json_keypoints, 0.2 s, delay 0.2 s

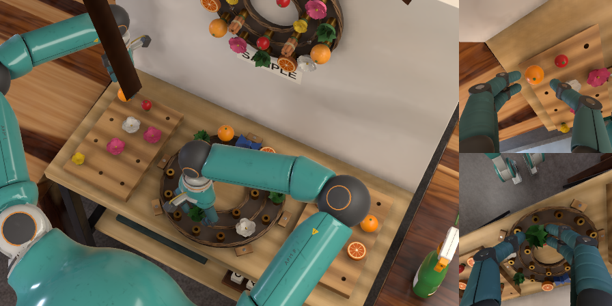R 353 -6 925, 0 1 -100, 34 94 1, 32, tips 0 -25 145, 12 25 147, -12 24 146. L 579 327 908, 1 0 -100, -50 -87 0, 46, tips 0 32 146, 12 -31 147, -12 -31 147. Base. Camera -285 -396 2428, 46 23 -86, 47 -88 2
{"right": {"points": [352.7, -7.1, 1045.4, 343.8, -30.5, 925.1, 361.4, 18.6, 925.6], "thumb": [0.0, -24.8, 145.2], "index": [11.5, 24.6, 146.6], "middle": [-11.5, 24.3, 146.3]}, "left": {"points": [578.2, 327.7, 1027.9, 562.5, 298.6, 907.9, 595.5, 355.9, 907.9], "thumb": [0.0, 32.1, 145.8], "index": [11.5, -31.1, 146.9], "middle": [-11.5, -30.9, 146.7]}, "base": [0.0, 0.0, 0.000]}

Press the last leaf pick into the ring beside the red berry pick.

{"right": {"points": [352.8, -7.4, 1043.2, 346.5, -23.5, 923.0, 358.9, 11.3, 923.4], "thumb": [0.0, -17.3, 143.3], "index": [11.5, 17.6, 144.9], "middle": [-11.5, 17.7, 144.6]}, "left": {"points": [578.0, 327.7, 1025.6, 562.6, 299.0, 905.6, 595.3, 355.7, 905.6], "thumb": [0.0, 31.6, 145.3], "index": [11.5, -31.0, 146.9], "middle": [-11.5, -30.4, 146.3]}}
